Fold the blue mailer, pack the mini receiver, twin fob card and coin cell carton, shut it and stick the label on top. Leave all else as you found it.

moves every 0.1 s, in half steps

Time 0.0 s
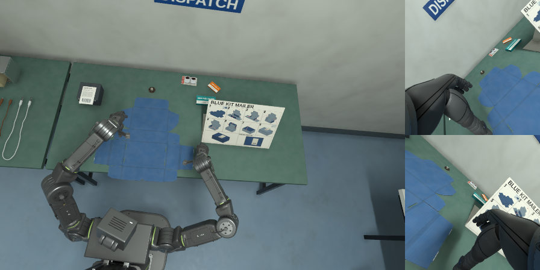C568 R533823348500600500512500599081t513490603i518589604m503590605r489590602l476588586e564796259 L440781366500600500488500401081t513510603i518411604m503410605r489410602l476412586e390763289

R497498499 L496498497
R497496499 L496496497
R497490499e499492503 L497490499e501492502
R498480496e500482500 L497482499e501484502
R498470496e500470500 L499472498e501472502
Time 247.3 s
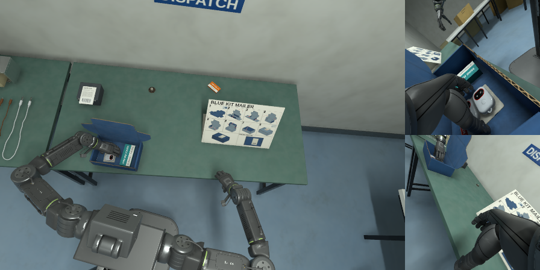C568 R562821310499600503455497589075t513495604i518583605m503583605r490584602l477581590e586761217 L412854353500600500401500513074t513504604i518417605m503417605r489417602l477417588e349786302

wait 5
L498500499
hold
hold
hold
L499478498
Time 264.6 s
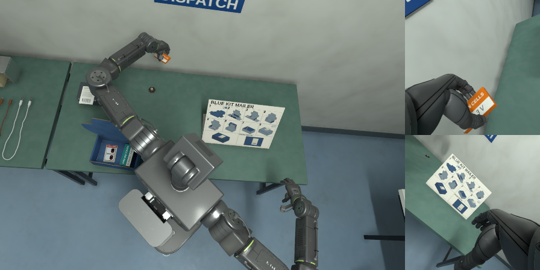C568 R626787299500600503503497600075t513495604i518583605m503583605r490584602l477581590e602727205 L473780467500600500443500418040t513490605i517437605m503437605r489438602l477441592e418729387

B443538563
B442539566
B441539567
B440539566
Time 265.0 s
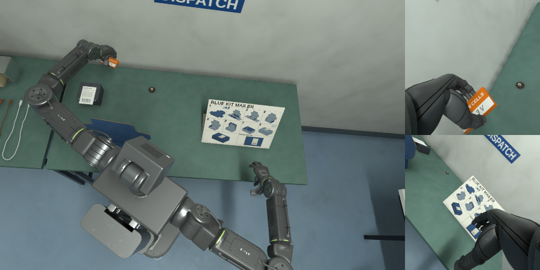C568 R590787316500600503483497599075t513495604i518583605m503583605r490584602l477581590e586727220 L407780452500600500460500408040t513490605i517437605m503437605r489438602l477441592e369729362

B441539565
B443538564
B445537562
B447535559
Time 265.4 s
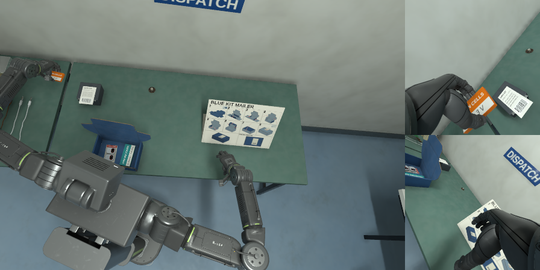C568 R553787326499600503465497594075t513495604i518583605m503583605r490584602l477581590e567727231 L347780424500600500479500402040t513490605i517437605m503437605r489438602l477441592e327730329

B451533554
B456530549
B461527544
B467523538
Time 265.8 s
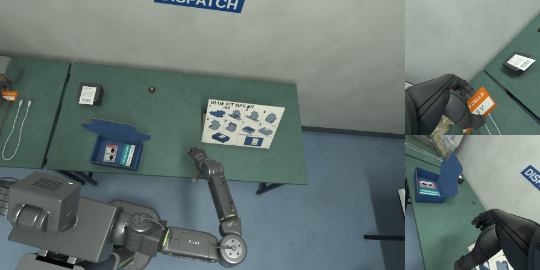C568 R522787328499600503451497587075t513495604i518583605m503583605r490584602l477581590e550727237 L304780394500600500494500400040t513490605i517437605m503437605r489438602l477441592e299730297

B473519531
B479515524
B485511517
B492506510
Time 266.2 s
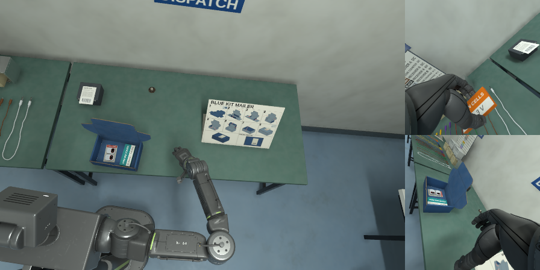C568 R508787328498600503445497583075t513495604i518583605m503583605r490584602l477581590e542727239 L286780378500600500501500400040t513490605i517437605m503437605r489438602l477441592e286730280

hold
hold
Lm501508497r500504499
hold
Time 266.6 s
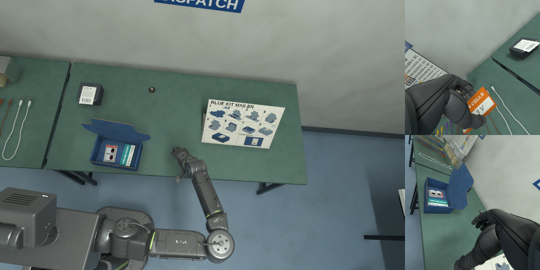C568 R506787329498600503444497583075t513495604i518583605m503583605r490584602l477581590e541727240 L283780376500600500502500400040t513490605i517437605m503437605r489438602l477441592e286730278

hold
hold
R499498496
hold
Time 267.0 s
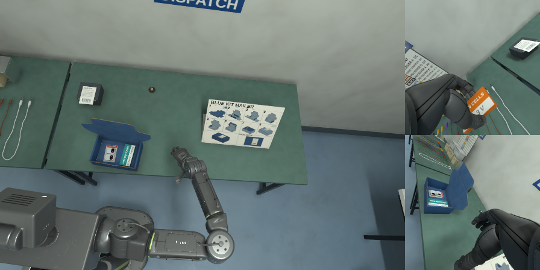C568 R506787328498600503444497583075t513495604i518583605m503583605r490584602l477581590e541727239 L283780376500600500502500400040t513490605i517437605m504437605r489438602l477441592e286730278

hold
L542510482500516500500
L582524464500530500500
L614534448500542500500
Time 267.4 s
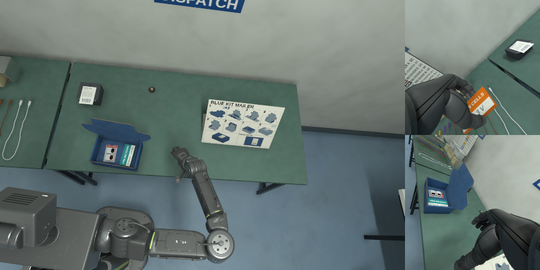C568 R506787329498600503444497583075t513495604i518583605m503583605r490584602l477581590e541727239 L286781375500600500498500400040t513490605i517437605m504437605r489438602l477441592e285726277

L627538442500546500500
L631538442500548498500
L632540444500550498500
L632540444500550498500
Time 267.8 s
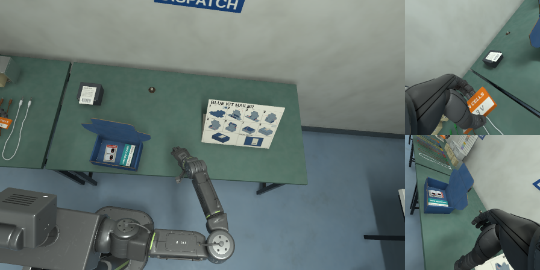C568 R506787328498600503444497583075t513495604i518583605m503583605r490584602l477581590e541727239 L309788366499600500470500405040t513490605i517437605m504437605r489438602l477441592e286719275

L632540444500550498500
L632540444498550498500
L632538446498550498500
L634538447500550498500
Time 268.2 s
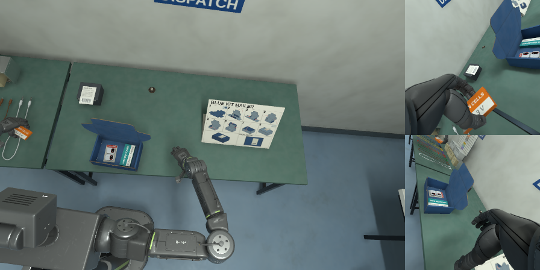C568 R506787328498600503444497583075t513495604i518583605m503583605r490584602l477581590e541727239 L327794358499600500448500415040t513490605i517437605m504437605r489438602l477441592e285723276

L634538447500548498500
L635538451500548498500
L633536457500548498500
L636536463500548498500
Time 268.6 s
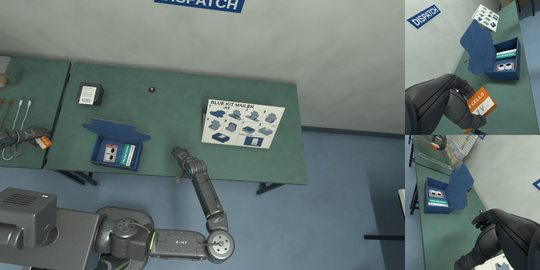C568 R506787328498600503444497583075t513495604i518583605m503583605r490584602l477581590e541727239 L351801349499600500425499434040t513490605i517437605m504437605r489438602l477441592e287740280

L637536469500550498500
L640534475500550498500
L641532481502550500500
L641532487502548500500
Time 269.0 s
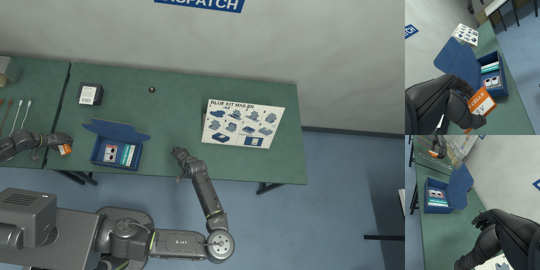C568 R506787328498600503444497583075t513495604i518583605m503583605r490584602l477581590e541727239 L370807346500600499411500454040t513490605i517437605m504437605r489438602l477441592e297762288

L642530491502548500500
L642532493500548500500
L642532493500548498500
L641532497500548498500
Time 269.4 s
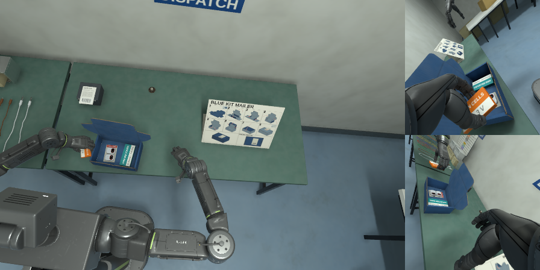C568 R507787328498600503444497583075t513495604i518583605m503583605r490584602l477581590e541727239 L396813344499600500401499483040t513490605i517437605m504437605r489438602l477441592e314776300

L639534499502548498500
L637538501502542500500
L636542505502536500500
L633548512
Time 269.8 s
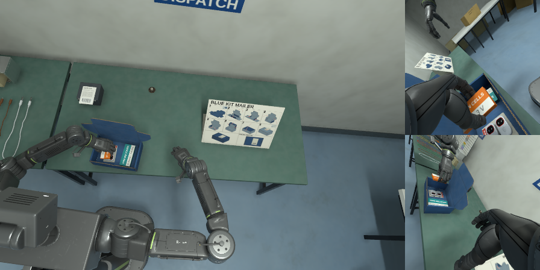C568 R507787328498600503444497583075t513495604i518583605m503583605r490584602l477581590e541727239 L416818345500600499400500506040t513490605i517437605m504437605r489438602l477441592e334782310

L623554515
L587556516502504498500
L549554516
L518554516
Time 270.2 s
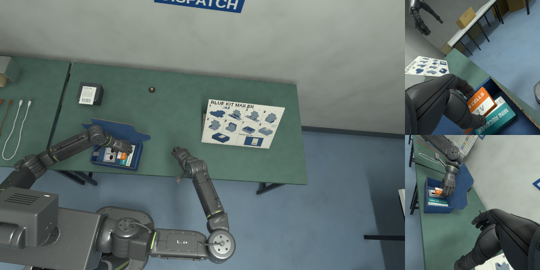C568 R507787328498600503444497583075t513495604i518583605m503583605r490584602l477581590e541727239 L436828348499600500401500514040t513490605i517437605m504437605r489438602l477441592e351784313

L504554514
L499558510
L499564504
L498568500
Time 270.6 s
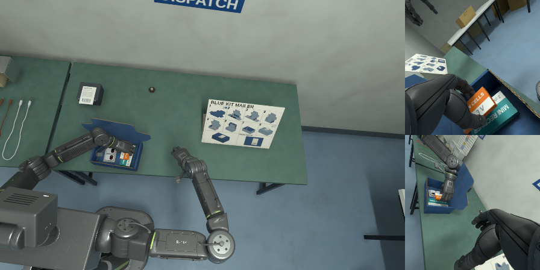C568 R507787328498600503444497583075t513495604i518583605m503583605r490584602l477581590e541727239 L437837350500600500401500513040t513490605i517437605m504437605r489438602l477441592e355786312

L498568498
L496558499
L498544498t500481497i500510498m500505499r501503500
L498528498t500494500i500503500m500502500r500501500
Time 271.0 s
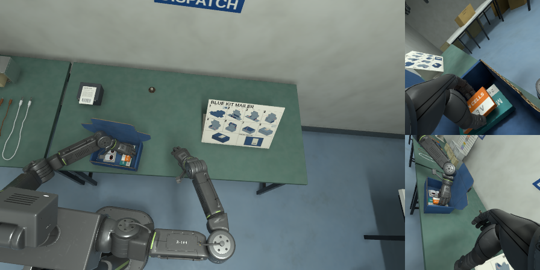C568 R507787328498600503444497583075t513495604i518583605m503583605r490584602l477581590e541727239 L437847350500600500401500513040t513490605i517437605m504437605r489438602l477441592e358788310

L496514499t500501500i500499500m500499500r500499500l500499500
Lt500501500i500499500m500499500l500498500
Lt500501500i500498500m500498500r500498500l500497500
L498498498t500501500i500498500m500498500r500497500l500497500
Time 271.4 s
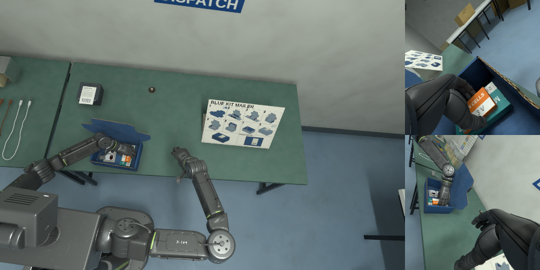C568 R507787328498600503444497583075t513495604i518583605m503583605r490584602l477581590e541727239 L437849350500600500401500513044t513493605i518436606m503436605r489437602l477440592e358789310

Lt500504500i500493500m500493500r500492500l500493500
Lt500508500i500488500m500488500r500487500l500484499
Lt500507500m500489500r500488500l500486499
Lt500503500r501492500
